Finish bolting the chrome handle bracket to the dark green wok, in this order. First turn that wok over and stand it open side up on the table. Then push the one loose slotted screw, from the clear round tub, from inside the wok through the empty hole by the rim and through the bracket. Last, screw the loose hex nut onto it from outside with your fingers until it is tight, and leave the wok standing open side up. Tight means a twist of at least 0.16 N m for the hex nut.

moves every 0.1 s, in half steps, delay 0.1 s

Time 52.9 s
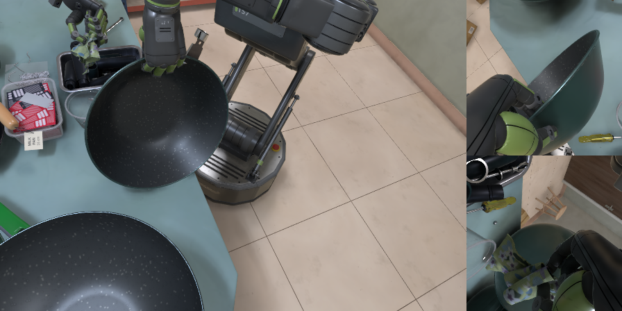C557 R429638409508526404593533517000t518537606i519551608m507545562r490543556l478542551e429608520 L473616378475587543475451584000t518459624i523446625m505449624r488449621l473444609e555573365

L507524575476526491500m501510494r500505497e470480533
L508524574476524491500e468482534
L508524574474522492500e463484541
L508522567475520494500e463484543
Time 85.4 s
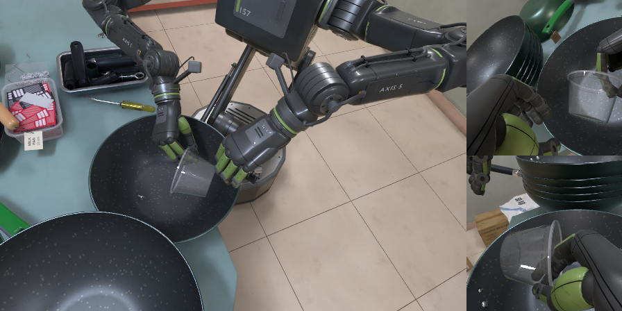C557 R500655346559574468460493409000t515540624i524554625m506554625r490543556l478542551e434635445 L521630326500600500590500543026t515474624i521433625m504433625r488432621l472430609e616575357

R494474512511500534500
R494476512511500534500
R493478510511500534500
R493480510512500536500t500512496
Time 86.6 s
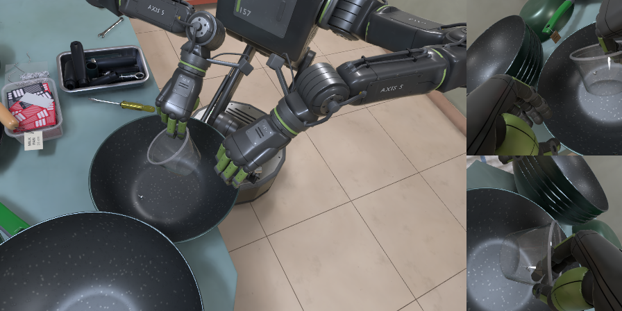C557 R491644355487599494467490406000t514540624i523554625m506554625r490543556l478542551e441606425 L521630326500600500590500543026t515474624i521433625m504433625r488432621l472430609e616575357

R429496559509500526500e461478542
R418498564509500526500e459476551
R417498565509500526500
R418498564510500523500
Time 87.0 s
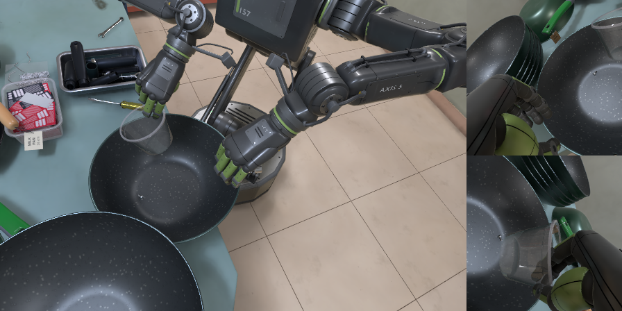C557 R474644368467594500469490405000t514540624i523554625m506554625r490543556l478542551e434601434 L521631326500600500590500543026t515474624i521433625m504433625r488432621l472430609e616575357

R418498564510500523500
R418500564509500526500e463486568
R418500564509500526500
R418498564509500526500
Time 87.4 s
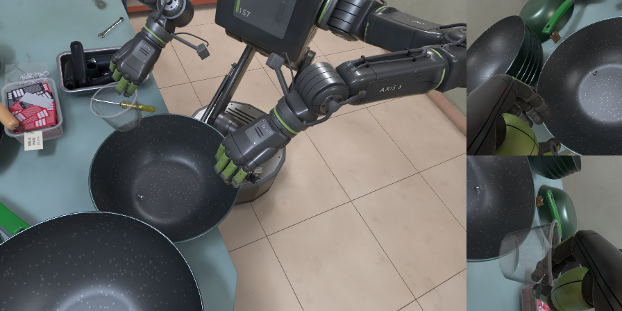C557 R455643383450587507471491405000t514540624i523554625m506554625r490543556l478542551e426599448 L521630326500600500590500543026t515474624i521433625m504433625r488432621l472430609e616575357

R420502563509500526500
R429512556508500521500t502513495m500493496
R440528550507500520500
R461554535505500516500e491520532 L501498502
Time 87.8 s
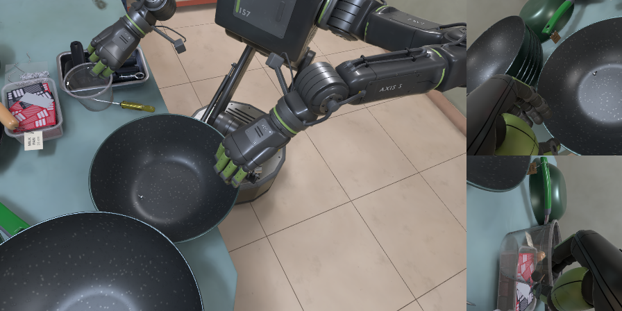C557 R438645396436576512472492404000t514540624i523554625m507554625r490543556l478542551e420600465 L521630326500600500590500543026t515474624i521433625m504433625r488432621l472430609e616575357

R479576518504500512500
R492586509503500508500
R500586503502500506500
R501566502
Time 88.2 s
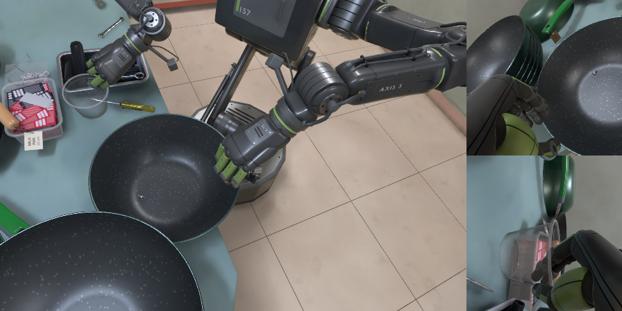C557 R433662400430570515473493404000t515540624i523554625m507554625r490543556l478542551e419607468 L521630326500600500590500543026t515474624i521433625m504433625r488432621l472430609e616575357

R502544503
R502526503e504508489
R501516502
R502504499500498500500
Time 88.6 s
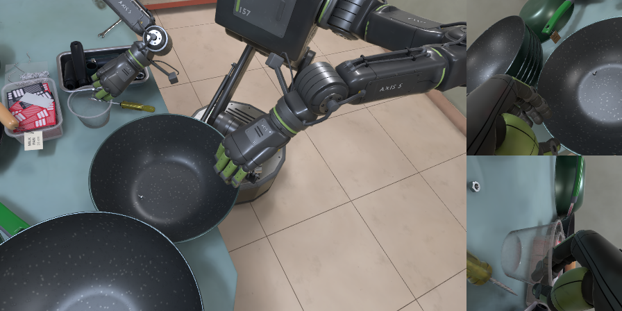C557 R433671400429569515473493404000t515540624i523554625m507554625r490543556l478542551e420612465 L521630326500600500590500543026t515474624i521433625m504433625r488432621l472430609e616575357

hold
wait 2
Lt500504501i500494502m500503498r500501500
Lt500515503i498482503m501516486r500512493l501506498
Lt500528501i496471500m501521469r501525476l505523488
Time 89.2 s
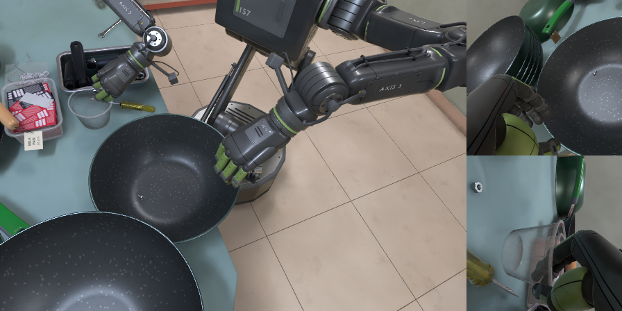C557 R433672400429569514474493404000t515540624i523554625m507553625r490543556l478542551e420612465 L521630326500600500590500543027t515475624i521431626m504434625r488432621l472430609e616575357

Lt500532498i495470497m502518459r502526455l507531468
Lt500523496i496480496m501507467r501514458l505523459
Lm501501482r501502473l501506469
Lm500500493r500499492l500499483
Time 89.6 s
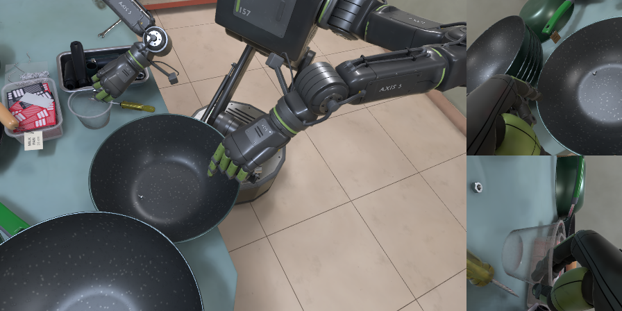C557 R433672400429569514474493404000t515540624i523554625m507553625r490543556l478542551e420612465 L521630326500600500590500543067t515509624i516397624m506457582r489462577l479462578e616575357

Lr500500498l501499495
Rt501510497i499496499m499495498 Lt500491501i500506502r500499497l500500496
Rt500503499i500499499m500498499 L494504502500498500500t500485501i500512502
R501496502t500499500i500501500m500501500 L484512502500494500500t500484496i500512501
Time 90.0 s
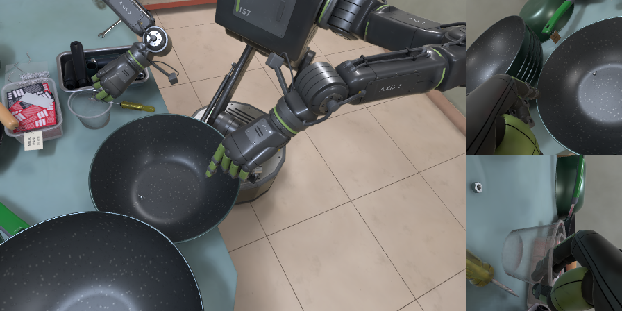C557 R433672400429569514474493404000t515540624i523554625m507553625r490543556l478542551e420612465 L521630326500600500590500543068t515509623i515396624m506457575r490460568l479461562e616575357

R500488500t500497500i500503500m500503500 L477520502500492500500t500487490i500511496
R498476501t500495500i500505500m500505500 L472524503500490500500t501487483i500510490
R501462502498502501500t500485500i500515500m500516500r500498504l501498502 L470524503498488501500t502489487i501513483
R501452502i500513500m500514500l500499503 L468524504498488501500t501487492i501511486
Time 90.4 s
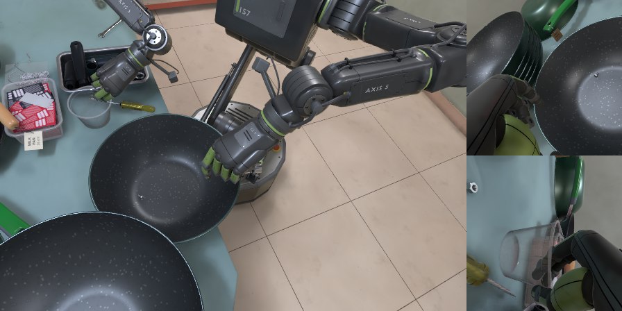C557 R433670400429569514474493404006t515536624i523557625m507556625r490543556l478542551e420611466 L516635326500600500588500548039t515489614i515414621m506457575r490460566l478461560e611574356

R500450500499502498500t500491500r500498507l500498506 L469526506500490500500t501490497i501510492e458488497
R500452497498504494500r500500504 L468526504500490500500t501488499i501510498e456492495
R501460494496510488500r500500504l500500503 L468524504498488501500t501493500i501512500e463510491
R502470489492516483500l501500502 L470526503500488500500i501510500e466520488
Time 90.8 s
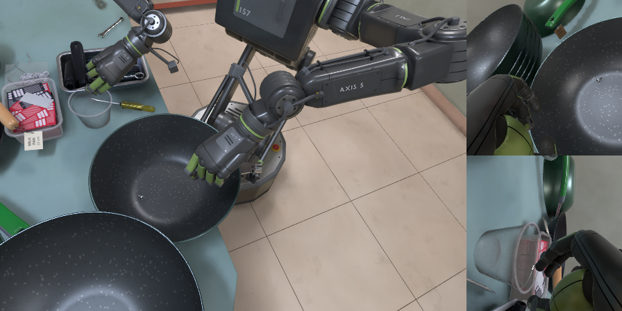C557 R433660400431571515472492404032t515524624i524570625m507570625r490541562l478539557e420607467 L509641327500600500583500555017t517475606i517428607m506457575r490460566l478461560e602573355

R502478486490520477500r500500502 L471526502500490500500t500498500i500505500e463518491
R502480486490520473500 L468524504498490501500t499503499i500502499m500500499
R502482489490522473500r500499501l500500501 L468526504499488498500t500495497i502510496m500500498r500500498l501499498
R502484489488522474500r500499501 L470526503500488500500t500498500i500502500m500499500r500500501l501500500
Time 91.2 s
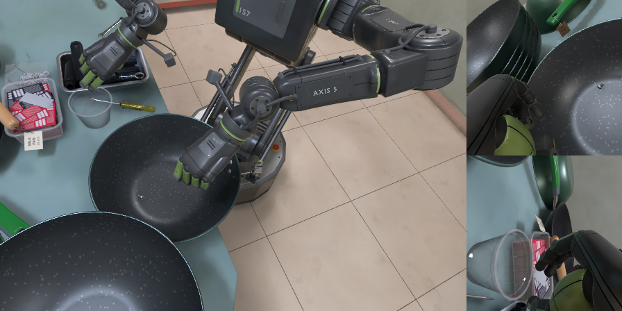C557 R434655397446582518458492410032t515523624i524570625m507570625r490541565l479539559e420605468 L501647327500600500578500562009t517471606i518437608m506457574r490460566l478461560e594576353

R500484487487522472500 L470526503498490501500r500500501
R500484487488522471500 L471526504500490500500t501496499i500502499m500499500r501500500l500501500
R503484488490522473500e500490503 L471524504500490500500t501500501i500498501m500500501r501500500l500500501
R503486488490522473500 L471526504498492501500t500501501r500500501l500499500
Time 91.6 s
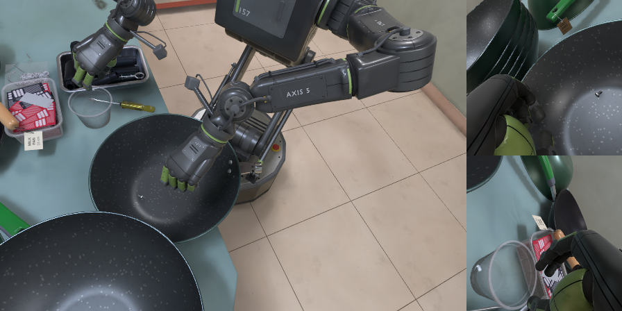C557 R435652394468593517442495419032t515523624i524570625m507570625r490540566l478539559e419605469 L494653328500600500572500569004t517467606i518440607m506456574r490460566l479461560e584579353

R502484489490522473500 L471526504498494501500r499500501l500499500
R502484489487522472500 L471526504500494500500
R502486489487522472500 L471526504500492500500e455514504
R502486489490522473500 L471528502500492500500l500501500
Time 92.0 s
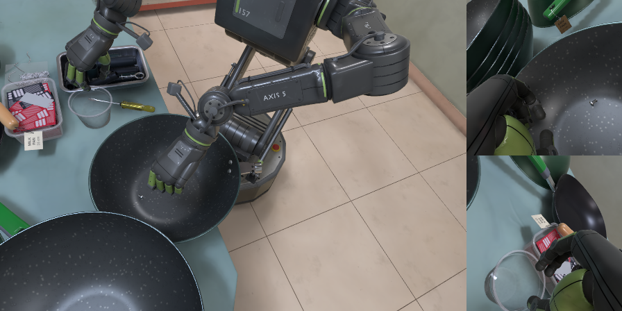C557 R436649391491599512429502430032t515523624i524570625m507570625r490540566l478539559e419604470 L487660329500600500569500573006t518468607i518438608m506456575r490460566l479460560e576583353

R502486489490522473500 L471526502498492501500
R503486488488522471500 L472528503500492500500e467534503
R502486489487522472500 L471526504500494500500e470544500
R503486490488522474500 L471526504498494501500e473546500
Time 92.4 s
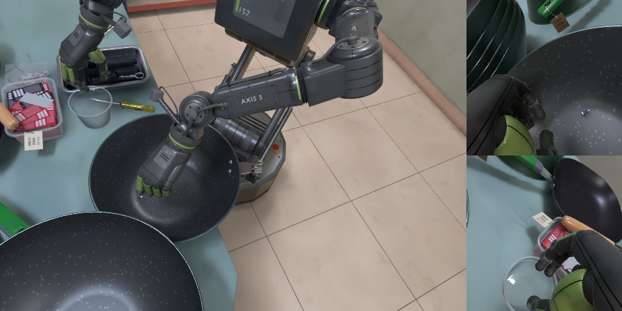C557 R436647388515599502419513442032t515523624i524570625m507570625r490540566l478539559e419604472 L480666330500600500564500577006t517468607i518438608m506456575r490460566l478461560e567587354

R504486489490522473500 L471526504498492501500e470548503
R503488488490522473500 L472528503500492500500
R503488490490522473500 L477528502500494500500
R503486490487522472500 L480526503498494501500
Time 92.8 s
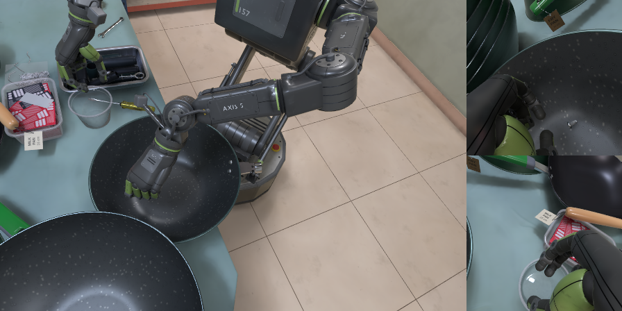C557 R437644385534593490415526455032t515523624i524570625m507570625r490540566l478539559e419605474 L473673330501600500559500580006t517468607i518438608m506456575r490460566l478461560e561597355

R504488492487522472500 L487528502
R506488491490522473500 L494528502
R504488489490522473500 L498524501
R504490489488522474500 L502518499
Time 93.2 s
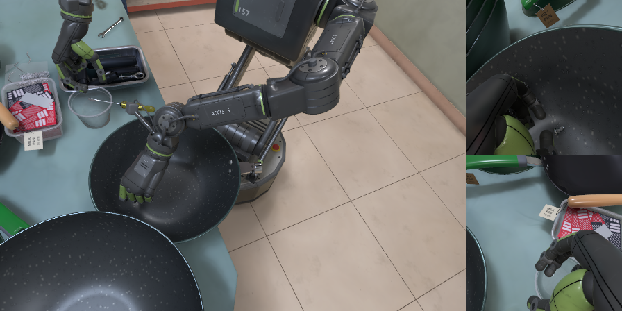C557 R438642382550583474415541466032t515523624i524570625m507570625r490540566l478539559e419607477 L470679331500600500557500582006t517468607i518438608m506456575r490460566l478461560e556602357

R506490491487522472500 L503510500
R506488491488520471500
R506490491490522473500
R506490491488522474500
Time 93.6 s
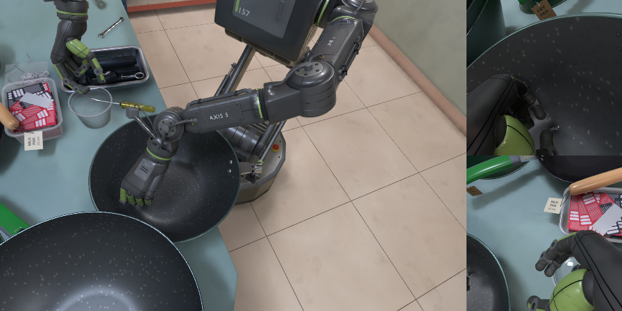C557 R439639379561567458421556475032t515523624i524570625m507570625r490540566l478539559e418609480 L469682331500600500557500582006t517468607i518438608m506456575r490460566l478461560e555604357

R506490491488520474500
R506490491490520473500
R507490492490518477500
R506492495492514483500e500496510
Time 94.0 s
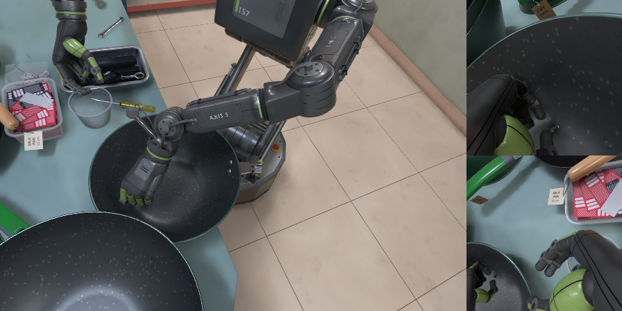C557 R440637376565550443431570482032t515523624i524570625m507570625r490540566l478539559e419611483 L470682331500600499557500582006t517468607i518438608m506456575r490460566l478461560e555604357

R505496496496506491500e500498507
R503496500
R503498500500500500500
hold
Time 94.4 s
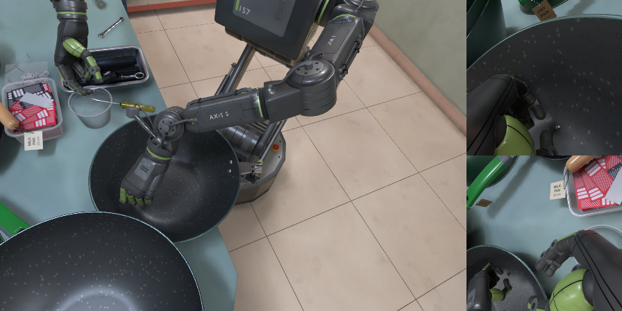C557 R441636375565542437436575483032t515523624i524570625m507570625r490540566l478539559e419611485 L469682331500600499557501582006t517468607i518438608m506456575r490460566l478461560e555604357

hold
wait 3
R506496501
hold
hold
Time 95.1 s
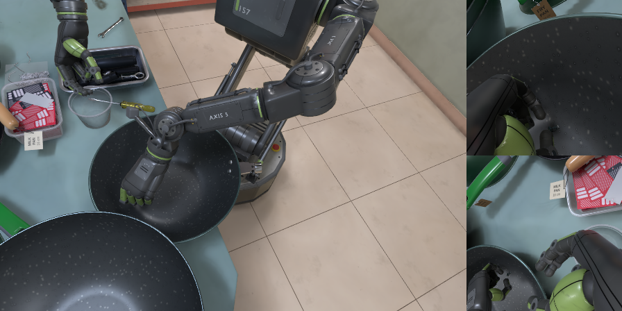C557 R441636375565542437436575483032t515523624i524570625m507570625r490540566l478539559e419611485 L469682331500600499557500582006t517468607i518438608m506456575r490460566l478461560e555604357

hold
L503502500
L501508502e496518501
L500512500e500528500
L502514499500498500500
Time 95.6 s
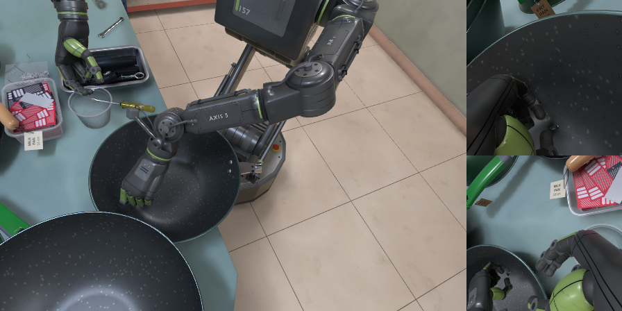C557 R441636375565542437435575483032t515523624i524570625m507570625r490540566l478539559e419611485 L469683331500600499557500582006t517468607i518438608m506456575r490460566l478461560e555605357

L502512499
L501510502
hold
hold
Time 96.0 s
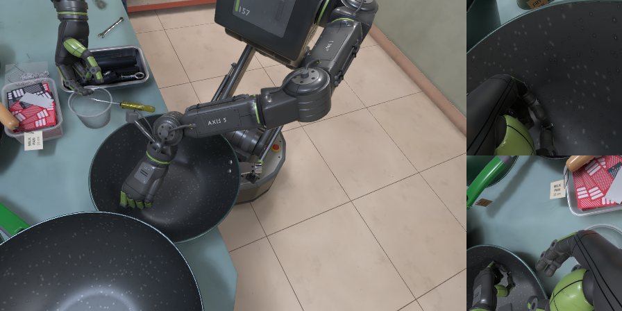C557 R441636375565542437435575483032t515523624i524570625m507570625r490540566l478539559e419611485 L469686331500600500557500582006t517468607i518438608m506456575r490460566l478461560e555609357

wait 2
L501498502
L501502502
L503504500
L503496500
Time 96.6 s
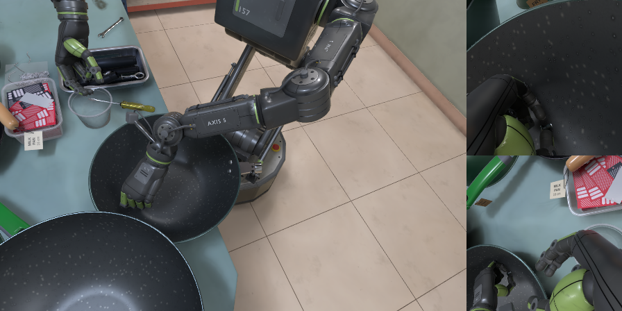C557 R441636375565542437435575483032t515523624i524570625m507570625r490540566l478539559e419611485 L469687331500600499557500582006t517468607i518438608m506456575r490460566l478461560e555609357

hold
hold
hold
hold
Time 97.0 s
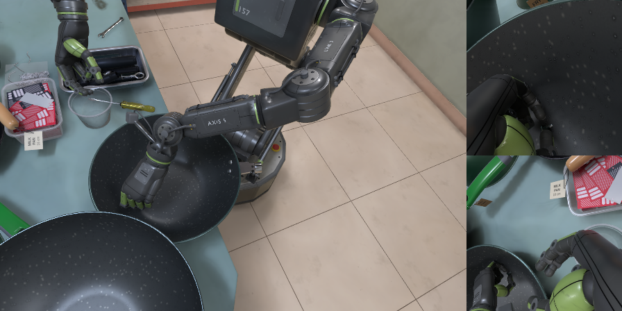C557 R441636375565542437435575483032t515523624i524570625m507570625r490540566l478539559e419611485 L469687331500600500557500582006t517468607i518438608m506456575r490460566l478461560e555609357

hold
L503500500
L503504500
L501508502
L501508502
L501504502
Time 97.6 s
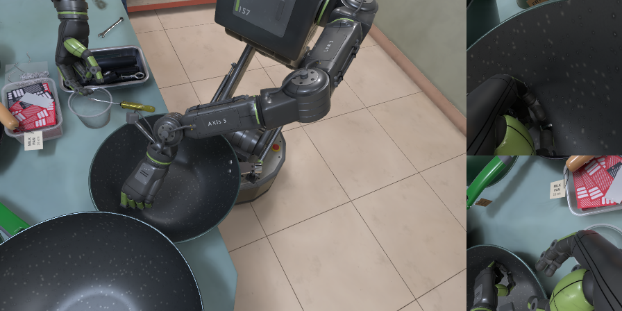C557 R441635375565542437435575483032t515523624i524570625m507570625r490540566l478539559e419611485 L469687330500600499556501583005t517468607i518439607m506456575r490460566l478461560e555610357

Li499499501
L501502502
L503500500i499498501
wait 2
Li499497501
L504502502495500504500
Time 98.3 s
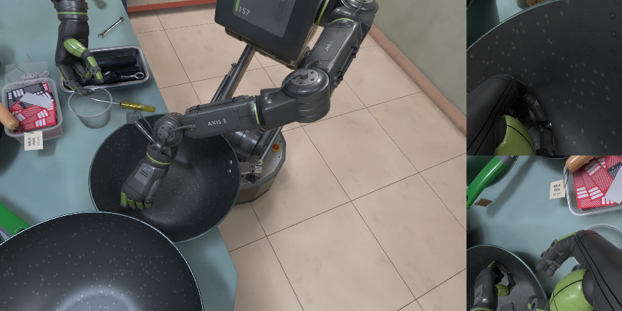C557 R441636375565542437435575483032t515523624i524570625m507570625r490540566l478539559e419611484 L469687331500600499557501582005t517468607i518440607m506456575r490460566l478461560e555610357

L504502502490500507500
L505502504487500510500
L505502504487500510500
Li500501500
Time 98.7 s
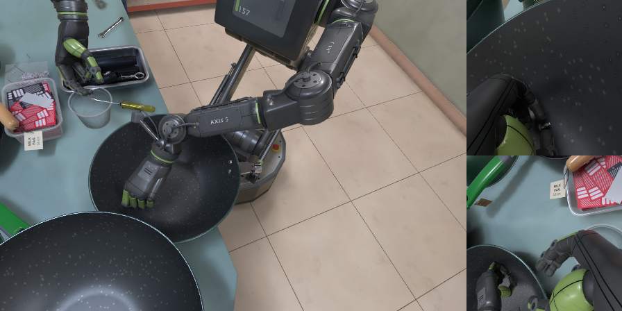C557 R441636375565542437435575483032t515523624i524570625m507570625r490540566l478539559e419611485 L469688331494599491556511582006t517468607i518437608m506456575r490460566l478461560e557610357

L501500502
L501500502498500501500
hold
hold
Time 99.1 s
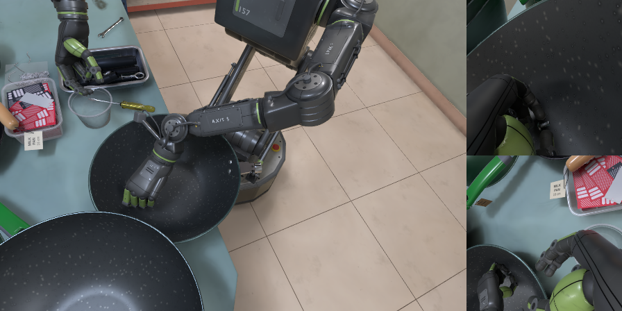C557 R441636375565542437435575483032t515523624i524570625m507570625r490540566l478539559e419611485 L469688331492599489556514582006t517468607i518438608m506456575r490460566l478461560e557611356

Lt500495500i501505500
hold
L501500502i500505500
Li500505500
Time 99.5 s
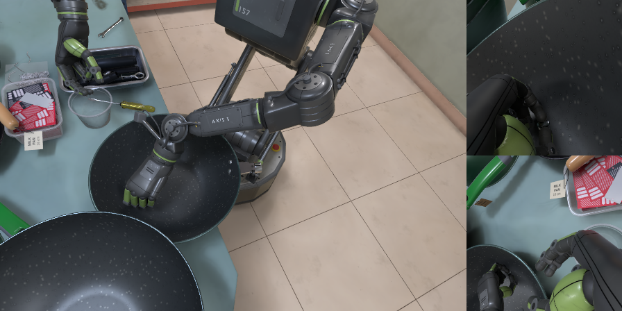C557 R441636375565542437435575483032t515523624i524570625m507570625r490540566l478539559e419611485 L469688331492599489556513582000t517464607i519442608m506456575r490460566l478461560e557611356

Li500505500
L503500500t500499500i501505500
Lt500498500
Lt500500499i500501499r500500499
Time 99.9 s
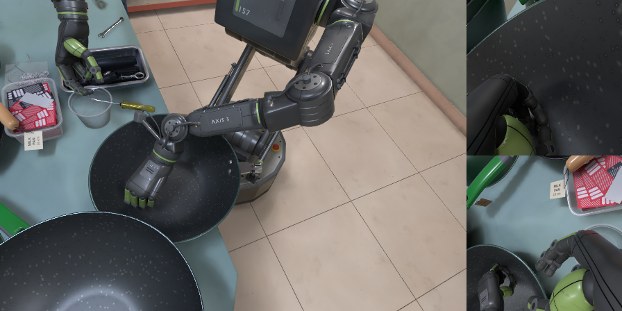C557 R441636375565542437435575483032t515523624i524570625m507570625r490540566l478539559e419611485 L469688331492599489556513582000t517463607i519447608m506456574r490460566l478461560e557611356

Lt500499498i500502498m500500497r500500497l501499498
hold
Lt501497499i501503499m500500497r500500497l501500497
L503500500m500500497r500500497l500500498
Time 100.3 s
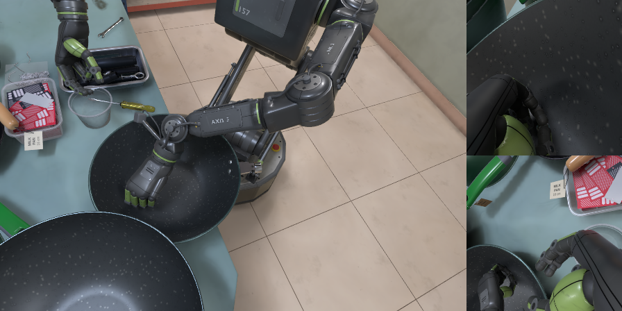C557 R441636375565542437435575483032t515523624i524570625m507570625r490540566l478539559e419611485 L469689331492599489556513582000t517463606i519447607m506456572r490460564l479460558e557611356

Lm500500497r500500497l500500498
L501500502t500498499m500500497r500499498l500499498
Lt500497499i500503499m500500497r500499498
Ll500499499
Lr500499498l500500499
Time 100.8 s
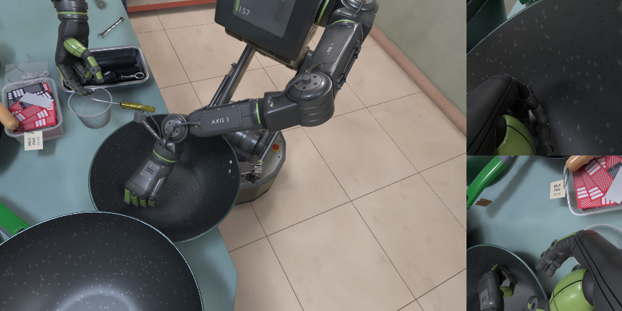C557 R441636375565542437435575483032t515523624i524570625m507570625r490540566l478539559e419611485 L469689331492599489556513582000t517463606i519448608m506456567r490459560l478460555e557611356

Lt501497499
hold
hold
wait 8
L503492500
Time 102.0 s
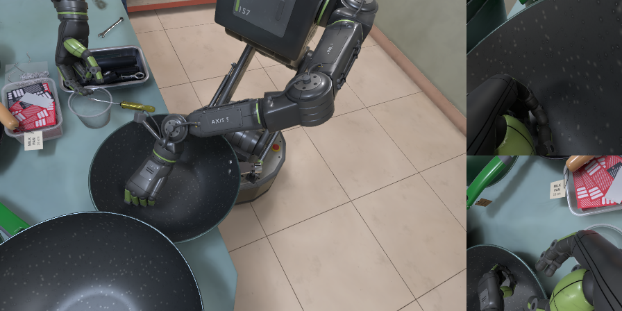C557 R441636375565542437435575483032t515523624i524570625m507570625r490540566l478539559e419611485 L469689331492599489556513582000t517463606i519448608m506456567r490458559l478460554e557611356

L503486500
L502480499
L503482500
L503488500
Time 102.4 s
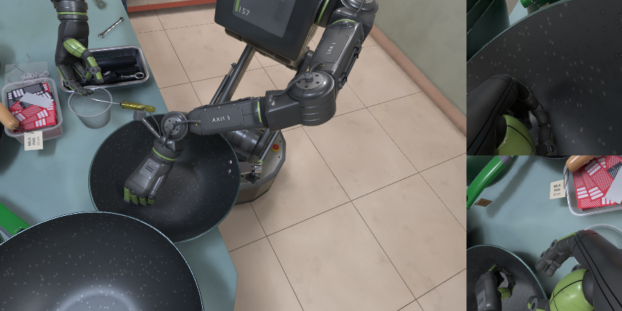C557 R441636375565542437435575483032t515523624i524570625m507570625r490540566l478539559e419611485 L469686331492599489556513582000t518463606i519448608m506456567r490458559l478460554e558610356

hold
hold
hold
L505498504500510500500
L509498506502520499500
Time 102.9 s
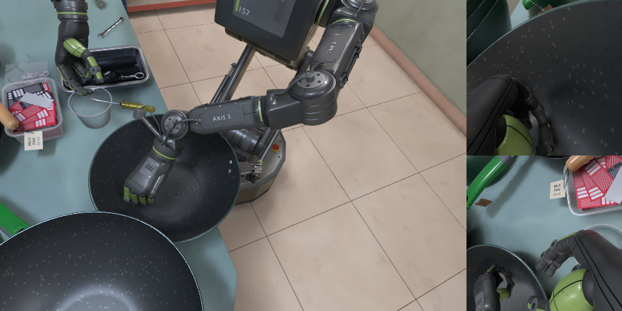C557 R441636375565542437435575483032t515523624i524570625m507570625r490540566l478539559e419611485 L469685331492599489556513582000t518463606i519448608m506456567r490458559l478460554e558609356

L513496508500526497500
L514496509500530497500
L517496510500534497500e538504487
L517496510502536499500e538506487
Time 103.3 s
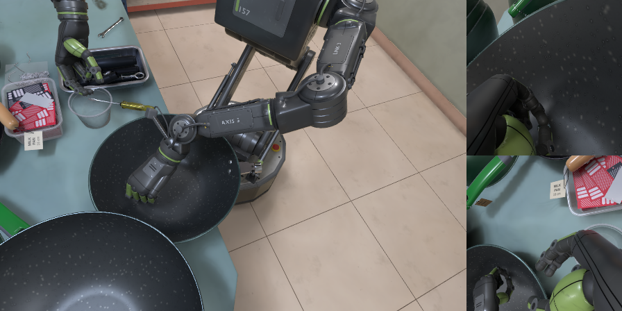C557 R441636375565542437435575483032t515523624i524570625m507570625r490540566l478539559e419611485 L471685332492599491571512570000t518463606i519448608m506456567r490458559l478460554e563608353

L517498510502536499500e526492491
L516498508500536497500
L516496511500536497500
L516498511500536497500
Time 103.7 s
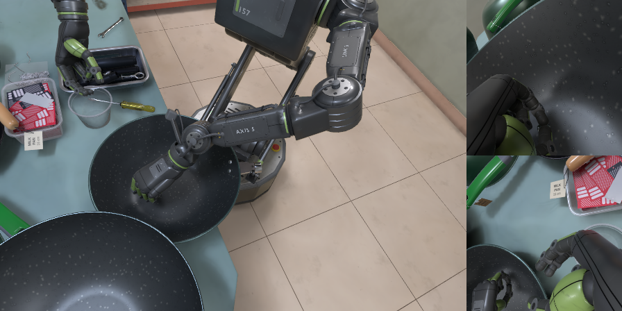C557 R441636375565542437435575483032t515523624i524570625m507570625r490540566l478539559e419611485 L475685334492599493587510548000t518463606i519448608m506456567r490458559l478460554e569606351

Re500502500 L517498510500536497500e510488497
L516496508500534497500e516504495
L516496508500534497500e521518494
L517498510500536497500e524530495
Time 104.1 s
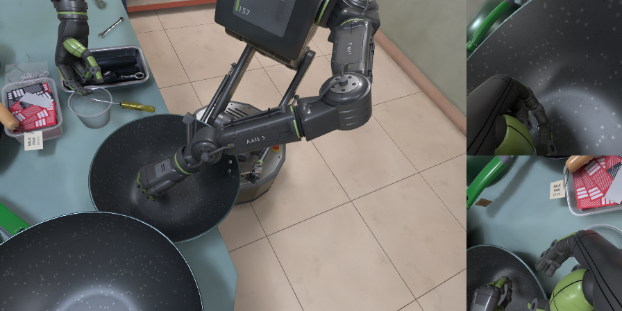C557 R441636375565542437435575483032t515523624i524570625m507570625r490540566l478539559e419611485 L478685336493600496597508523000t518463606i519448608m506456567r490458559l478460554e572604350

L517500512500538497500e522540496
L514496509500536497500
L517496510499536496500
L517498510499538496500
